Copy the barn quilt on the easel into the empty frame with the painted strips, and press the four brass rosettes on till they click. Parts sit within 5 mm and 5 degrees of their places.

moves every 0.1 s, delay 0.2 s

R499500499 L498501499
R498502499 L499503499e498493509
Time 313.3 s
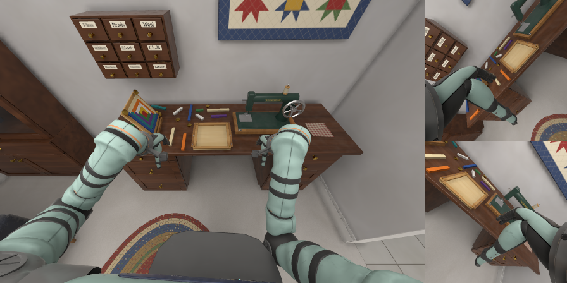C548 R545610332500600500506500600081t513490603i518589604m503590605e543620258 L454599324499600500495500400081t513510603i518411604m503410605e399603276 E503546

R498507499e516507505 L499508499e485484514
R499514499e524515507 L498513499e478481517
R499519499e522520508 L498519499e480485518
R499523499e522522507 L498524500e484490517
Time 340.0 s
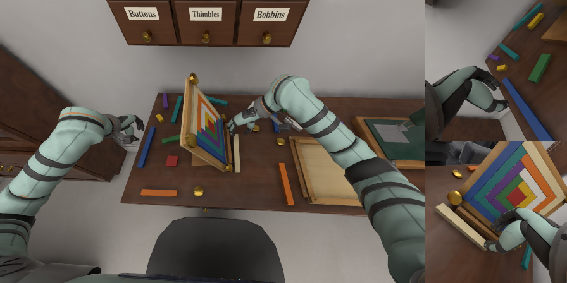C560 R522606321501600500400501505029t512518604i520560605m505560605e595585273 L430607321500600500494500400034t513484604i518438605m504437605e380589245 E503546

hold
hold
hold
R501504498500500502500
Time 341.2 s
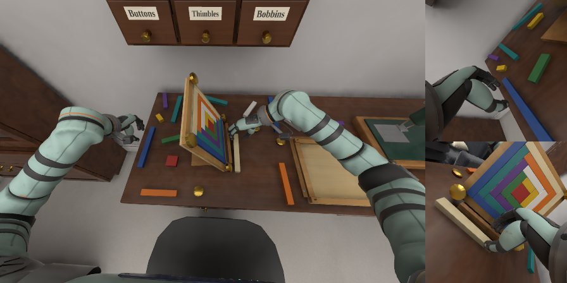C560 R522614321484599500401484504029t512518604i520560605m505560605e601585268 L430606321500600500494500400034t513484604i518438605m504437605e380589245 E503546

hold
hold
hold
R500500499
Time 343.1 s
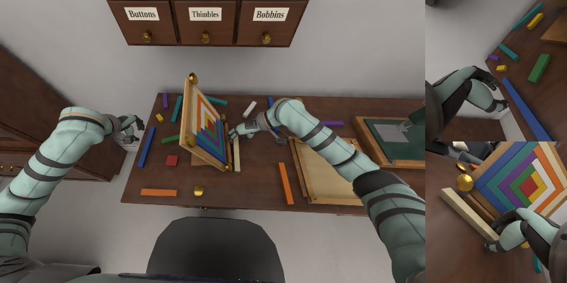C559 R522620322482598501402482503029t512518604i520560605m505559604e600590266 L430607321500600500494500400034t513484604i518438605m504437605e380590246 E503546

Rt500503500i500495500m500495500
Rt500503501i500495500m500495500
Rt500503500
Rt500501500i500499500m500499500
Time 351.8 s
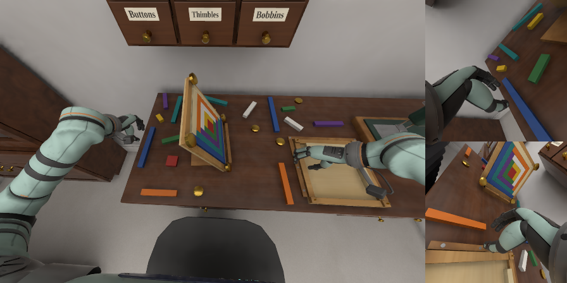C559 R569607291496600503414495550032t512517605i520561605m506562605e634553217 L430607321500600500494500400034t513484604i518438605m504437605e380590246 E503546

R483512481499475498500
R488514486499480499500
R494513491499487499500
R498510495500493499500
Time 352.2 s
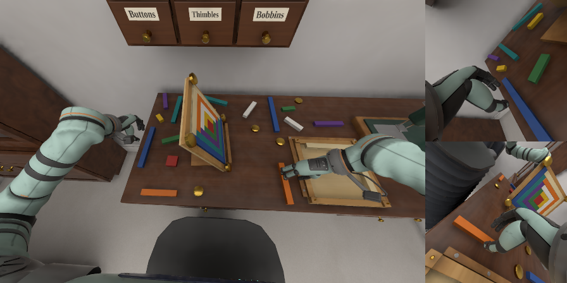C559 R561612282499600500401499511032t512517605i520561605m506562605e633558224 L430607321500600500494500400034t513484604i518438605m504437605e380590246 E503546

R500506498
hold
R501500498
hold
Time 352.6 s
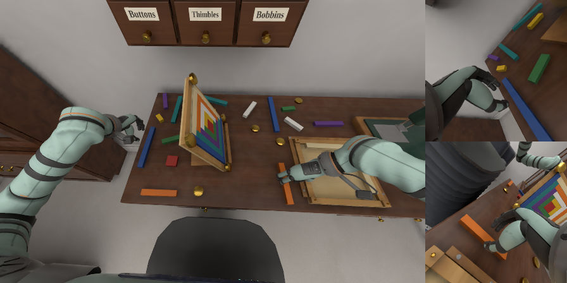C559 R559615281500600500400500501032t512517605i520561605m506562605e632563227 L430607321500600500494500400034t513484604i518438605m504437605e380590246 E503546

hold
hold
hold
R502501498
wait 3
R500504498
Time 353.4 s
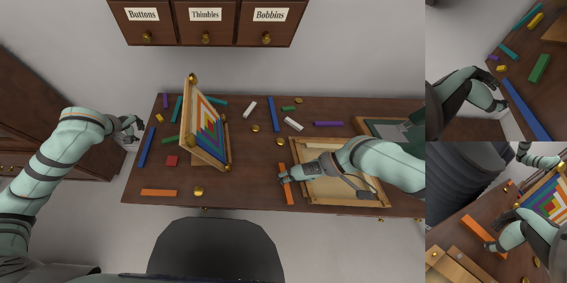C559 R560615281500600500400500502032t512517605i520561605m506562605e632563227 L430607321500600500494500400034t513484604i518438605m504437605e380590246 E503546

R500508499
R500511499500499500500
R501512499
R501510499
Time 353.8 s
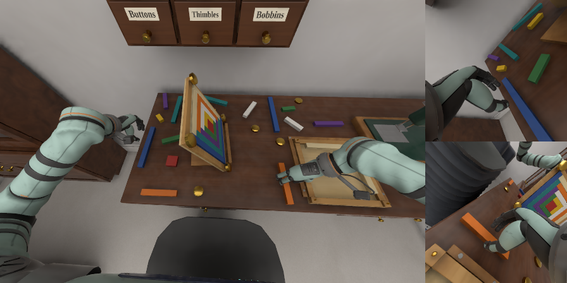C559 R560618281500600500400500501032t512517605i520561605m506562605e631564227 L430607321500600500494500400034t513484604i518438605m504437605e380590246 E503546

R500506498t500504500i500497500m500498500
R500503498t500506500i500494500m500492500
Rm500490500
Rt500505500i500494500m500495500
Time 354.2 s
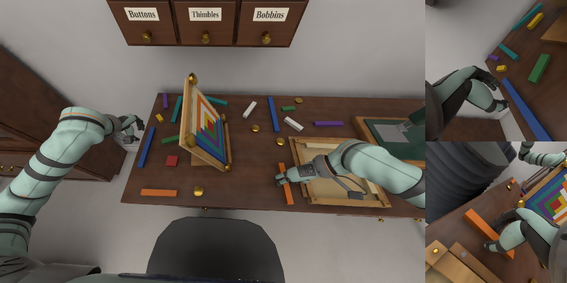C559 R560621281500600500400500501030t513518605i520560605m506561605e631567227 L430607321500600500494500400034t513484604i518438605m504437605e380590246 E503546

Rt500505500i500495500m500495500
hold
Rt500502499i499498499m500499499
Rt501508497i499496498m499497498
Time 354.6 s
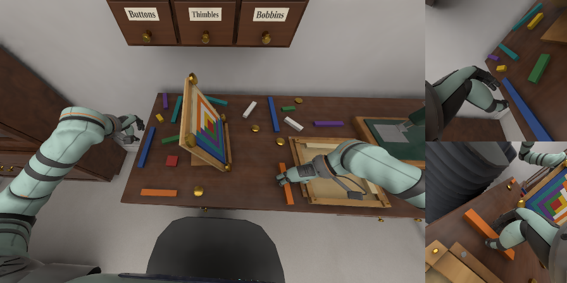C559 R560621281500600500400500501017t513524605i520553606m506553606e630567227 L430607321500600500494500400034t513484604i518438605m504437605e380590246 E503546

Rt501515495i499493498m499494497
Rt502516495i499493498m499493498
R501499498i499492498
R501493498m500492497
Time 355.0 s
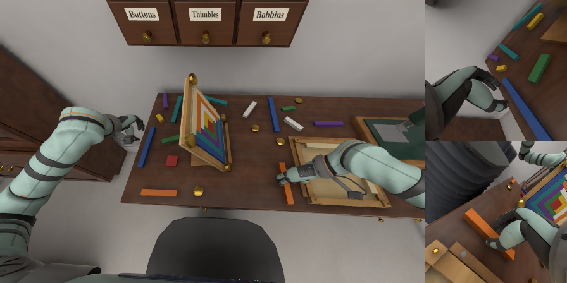C559 R560621281500600500400500501015t513525604i520553605m505553605e630567227 L430607321500600500494500400034t513484604i518438605m504437605e380590246 E503546

R503486499
R510475500
R520468502500501500500
R535473504e504477495
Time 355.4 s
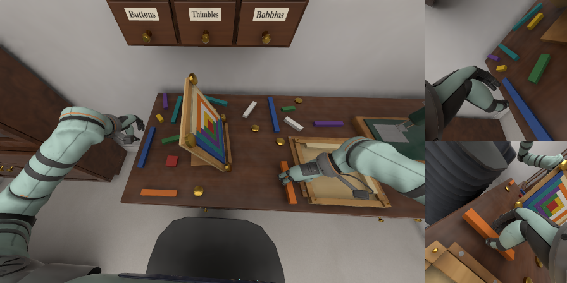C559 R561616281500600500400500501015t513525604i520552605m506552605e631565227 L430607321500600500494500400034t513484604i518438605m504437605e380590246 E503546

R549483505e502484491
R555492506500501501500e501494491
R557497507500502500500
R557500508
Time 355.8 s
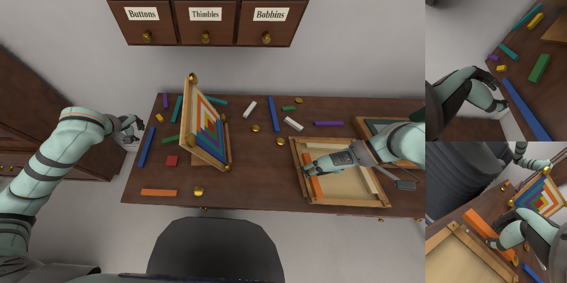C559 R577606284500600500400500501015t513525604i520552605m506552605e634551221 L430607321500600500494500400034t513484604i518438605m504437605e380590246 E503546

R556502507500501500500
R554504506
R551507506501501499500
R541511505
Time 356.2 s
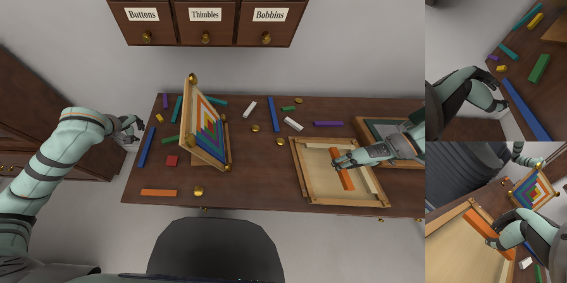C559 R602606290499600499400499503015t513525604i520552605m506552605e634549218 L430607321500600500494500400034t513484604i518438605m504437605e380590246 E503546

R530514503500501499500
R518514500
R507511498500501499500
R502506497
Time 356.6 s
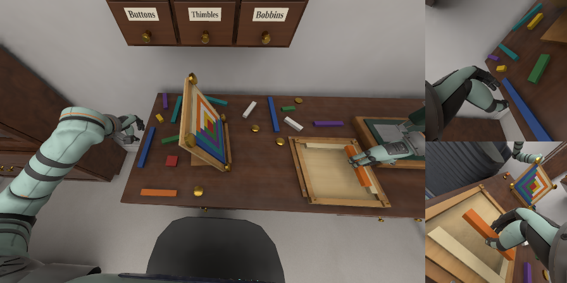C559 R618611293499600500400499504015t513525604i520552605m506552605e633553221 L430607321500600500494500400034t513484604i518438605m504437605e379590246 E503546

Rt500515495
hold
hold
hold
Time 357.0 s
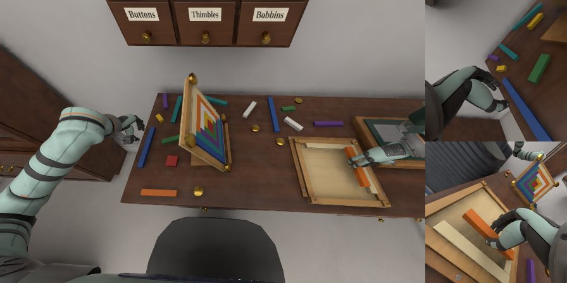C559 R619613293499600500400499505015t513525604i520552605m506552605e633555222 L430607321500600500494500400034t513484604i518438605m504437605e380590246 E503546

hold
R498500497
hold
hold
hold
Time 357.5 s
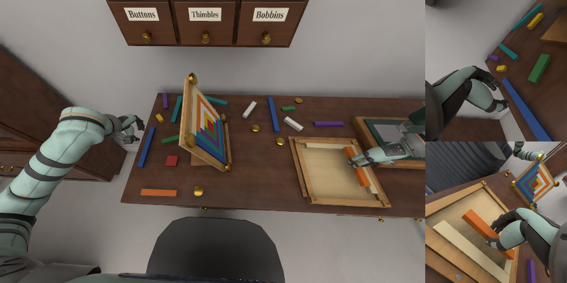C559 R619614293499600500400499505015t512525604i520552605m506552605e633555222 L430607321500600500494500400034t513484604i518438605m504437605e380590246 E503546

R499505497
R498511498
R498513498500501499500
R499511498
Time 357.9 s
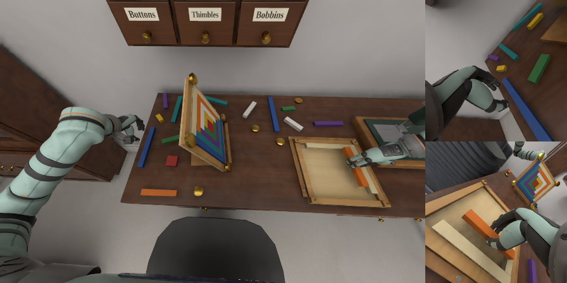C559 R619615293499600500400499505015t512525604i520552605m506552605e633556222 L430607321500600500494500400034t513484604i518438605m504437605e380590246 E503546

R500508498500500500500
R500505499t501511497i499494498m499494498
Rt500504499i500498499m500498499
Rt500499500i500501500m500501500
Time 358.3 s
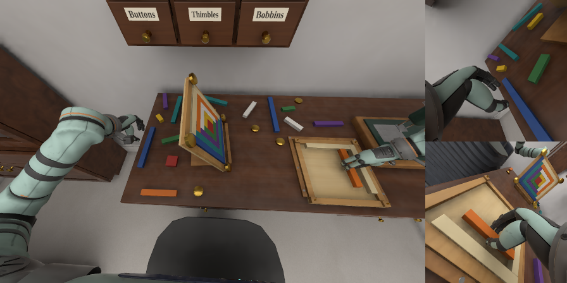C559 R618620294500600499400500505015t512525604i520552605m506552605e632560223 L430607321500600500494500400034t513484604i518438605m504437605e380590246 E503546

Rt500499500i500502500
Rt500499500i500502500m500502500
Rt500498500i500503500m500503500
Rt500497500i500503500m500504500
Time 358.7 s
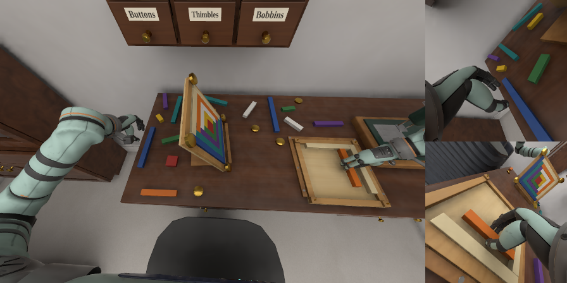C559 R618620294500600499400500505018t512523604i520554605m506554605e632560223 L430607321500600500494500400034t513484604i518438605m504437605e380590246 E503546

Rm500503500
Rt500499500i500503500m500502500
Rt501500500
R499500498500500498500t501500500m500501500
R498498498500500489500
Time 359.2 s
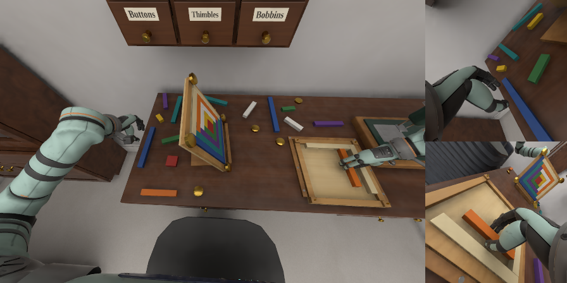C559 R618620294500600499400500505024t512520604i520557605m506557605e632560223 L430607321500600500494500400034t513484604i518438605m504437605e380590246 E503546

R496496497500500479500
R495495497500500477500
R497496497500500480500
R504497497500500488500
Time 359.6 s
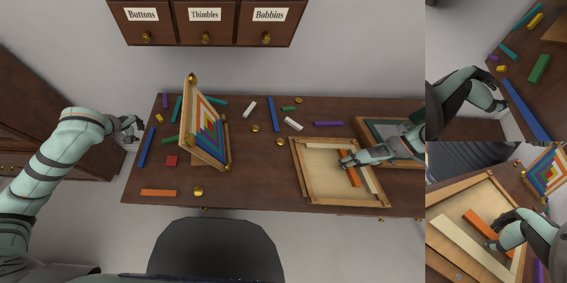C559 R618619295522598499402522504026t513520604i520559605m506558605e633554223 L430607321500600500494500400034t513484604i518438605m504437605e379590246 E503546

R510499497
R513501496
R513500495
R510500496
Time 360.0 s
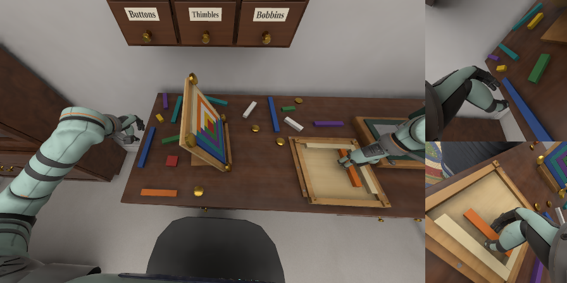C559 R620618295536593499407536504026t513520604i520559605m506558605e633551224 L430607321500600500494500400034t513484604i518438605m504437605e380590246 E503546

R506500497
R501499497
R498498496
R498498496
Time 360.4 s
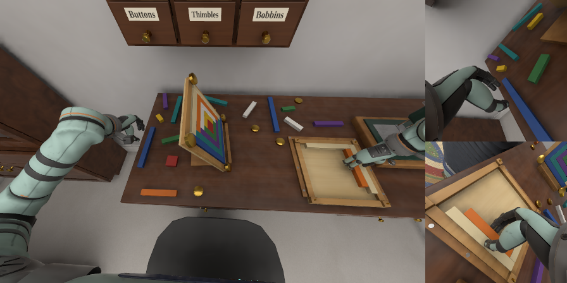C559 R624618295535594499407535504026t513520604i520559605m506559605e633551224 L430607321500600500494500400034t513484604i518438605m504437605e380590246 E503546

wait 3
Lt500501500i500498500
Lt500507501i501492501m500496501
Lt500516501i501484501m501487501
Lt500522500i502477500m501479501
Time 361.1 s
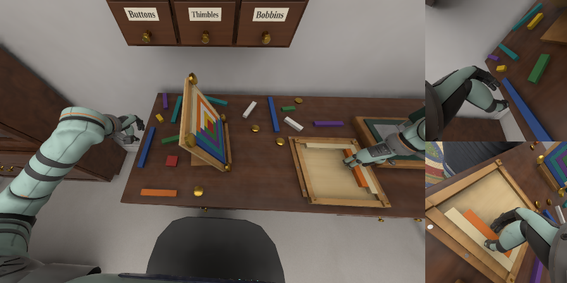C559 R624617295535593499407535504026t513520604i520559605m506559605e633551223 L430607321500600500494500400034t513484604i518437605m504437605e380590246 E503546

Lt500521498m502477499
hold
Li501495499
hold
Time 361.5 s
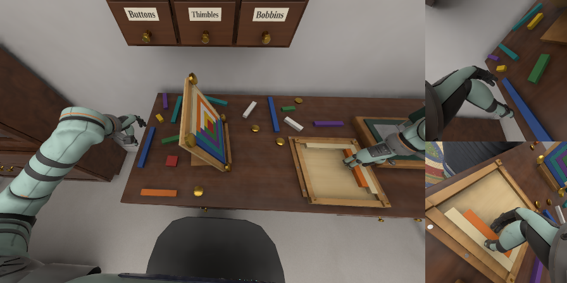C559 R624617295535593499407535504026t513520604i520559605m506559605e633551223 L430607321500600500494500400074t513504605i519416606m505418606e380590246 E503546

hold
hold
R500493496 L494496496500499500500t500495501i500501500m500502500
R497485495 L487493491500498500500t500489501i500507501m500508500
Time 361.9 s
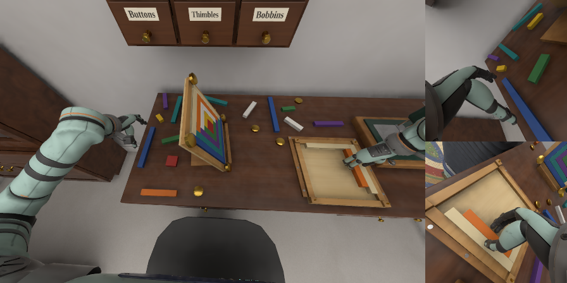C559 R624617295535593499407535504026t513520604i520559605m506559605e633551223 L430607321500600500494500400081t513510603i520411604m506410605e380590246 E503546

R486478495500501505500 L475494483500496500500t500484501i500512501m500513500
R473476495500501510500 L463495475500495500500t500487500i500514500m500513500
R461483496501501515500 L455497470500495500500t500489500i500512500m500513500e490496460
R455491497501501519500 L451499468500495500500t500488500i500511500m500512500e496501456
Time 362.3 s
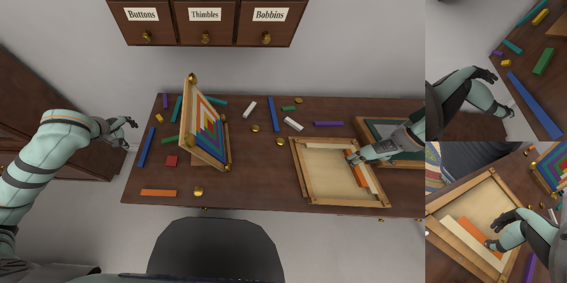C559 R619610295531595498405531504026t513520604i520559605m506559605e633546223 L422604316500600500499500400066t513498605i520420606m506420605e376587240 E503546

R459496498501501518500 L450501468500495500500t500493500i500512500m500512500e500502456
R467498498501500514500 L450501467500495500500t500494500i500505500m500505500e505502459
R477498498501500509500 L450501467500495500500t500496500i500505500m500505500e508502463
R486499497501501505500 L449502466499495500500i500503500m500504500e509501468
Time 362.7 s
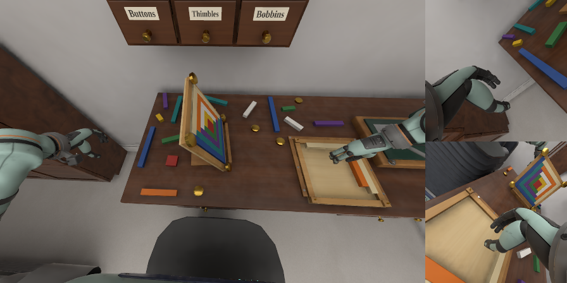C559 R600606295507600499400507505026t513520604i520559605m506559605e634549223 L401603303500600501506501400040t513487605i520434605m506434605e373585216 E503546

R494500497 L448502466499495501500t500494499i499505499m500504499e509501473
R499500497 L448502466500495501500t500499500i500502500m500501500e509501479
L448503466500495500500t501492498i500504499m500504499e508500483
L449502466499495500500t500501501i500499501m500500501e505499489
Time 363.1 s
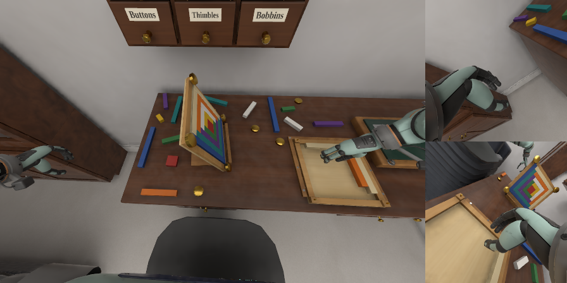C559 R594606296500600500400500506026t513520604i520559605m506559605e633553224 L379603289500600501513501401031t513482604i520439605m505438605e379586196 E503546

L448503465499495500500t500502500i500499500
L448504466500495500500
L448504466500495500500t500502500e498498501
L449504466499496500500e495498505
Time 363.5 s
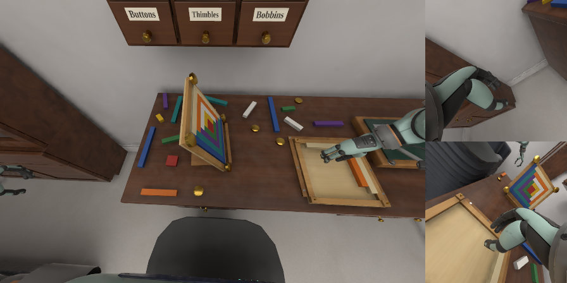C559 R594606296500600500400500506026t513520604i520559605m506559605e633553224 L356603274501600500520500402030t513482604i520439605m505439605e384585185 E503546

L450505467499496501500e493498508
L453506469500496501500e491497510
L460506474500497500500e490497512
L468505479499498500500
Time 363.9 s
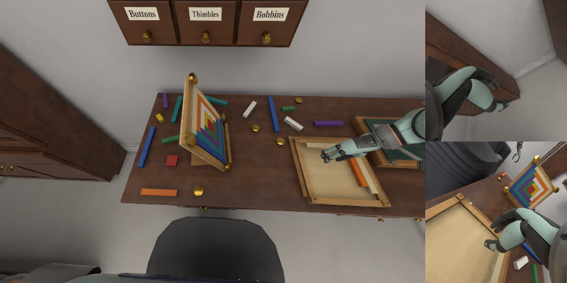C559 R594606296500600500400500506026t513520604i520559605m506559605e633553224 L333604260500600500527500404032t513483604i520438605m505439605e385584183 E503546

L479505486
L488504491
L495503495500499501500
hold
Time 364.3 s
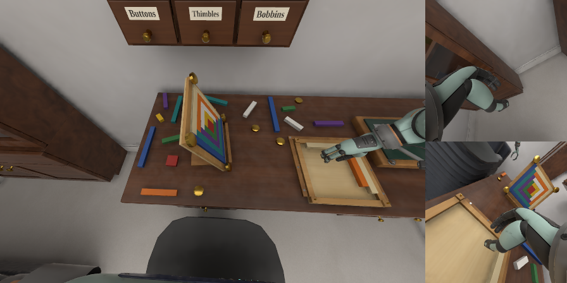C559 R594606296500600500400500506026t513520604i520559605m506559605e634552224 L321606251500600500529500404032t513483604i520438605m505439605e382582185 E503546

hold
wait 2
L501500499
hold
hold
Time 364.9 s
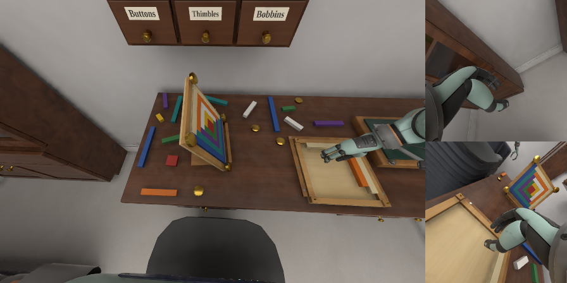C559 R594606296500600500400500506026t513520604i520559605m506559605e634552224 L320606251500600500529500404032t513483604i520438605m505439605e382582185 E503546

hold
B500498499
B499492496
B498483493
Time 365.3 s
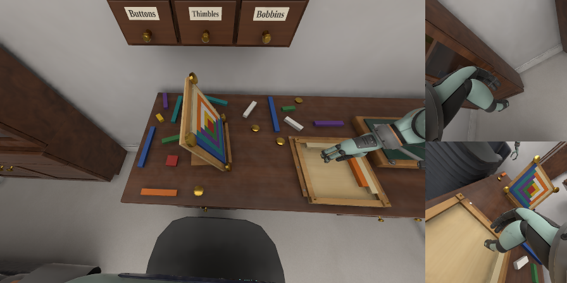C559 R594606296500600500400500506026t513520604i520559605m506559605e634552224 L321606251500600500529500404032t513483604i520438605m505439605e382582185 E503546

L504498498500500500500 B497473489
R505502496500500501500 L505497498 B496465485
B495457481
B494451478
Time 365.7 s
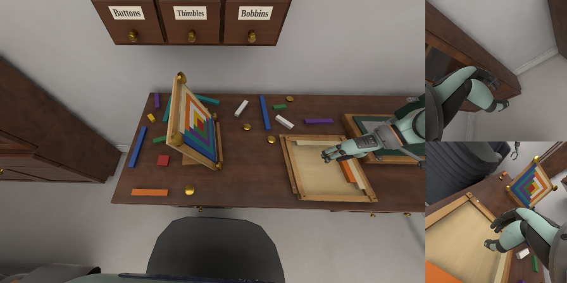C560 R595605296501600500400501506026t513520604i520559605m506559605e633552225 L322606251500600500529500404032t513483604i520438605m505439605e382582184 E503546

B493445475
B492440473
B492437472
B491435471
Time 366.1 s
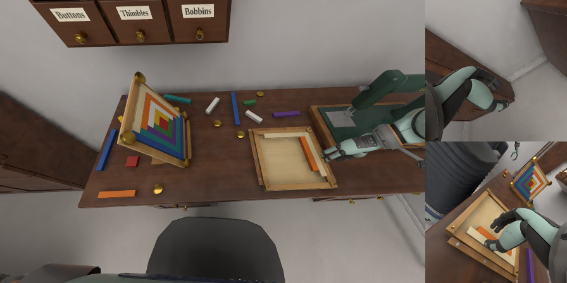C560 R594606296500600500400500505026t513520604i520559605m506559605e631552226 L321606251500600500529500404032t513483604i520438605m505439605e380582184 E503546

B491433471
B491433471
B492435471
B492437472
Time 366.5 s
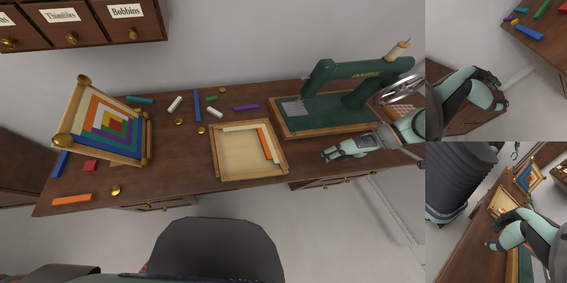C559 R594606296500600500400500505026t513520604i520559605m506559605e629552226 L321606251500600500529500404032t513483604i520438605m505439605e379582184 E503546

B492441474
B493446476
B494452478
B495459481
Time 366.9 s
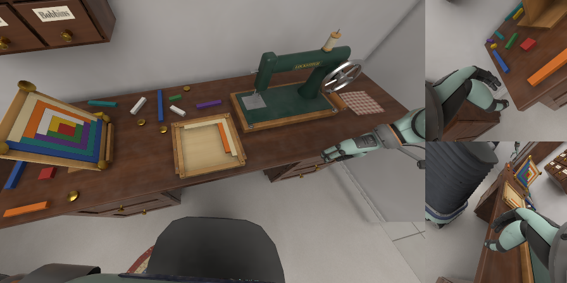C559 R594606296500600500400500505026t513520604i520559605m506559605e629552226 L321605251500600500529500404032t513483604i520438605m505439605e378582184 E503546

B496467485
B497475489
B498484493
B499492497
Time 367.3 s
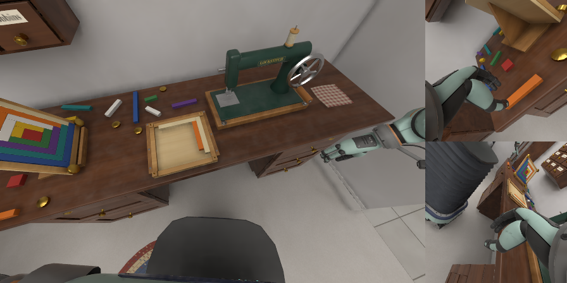C559 R594606296500600500400500505026t513520604i520559605m506559605e631552225 L320605251500600500530500404032t513483604i520438605m505439605e380582185 E503546

hold
hold
hold
hold
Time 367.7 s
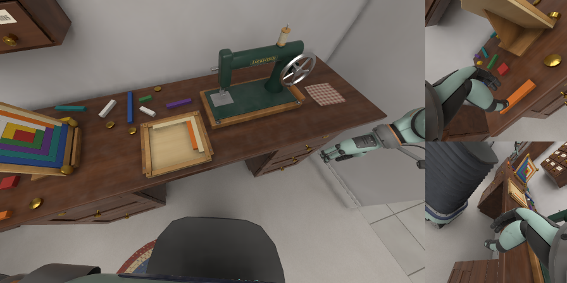C559 R594606296500600500400500505026t513520604i520559605m506559605e633553224 L321606251500600500529500404032t513483604i520438605m505439605e382582185 E503546

hold
E505500
E523498
E553495
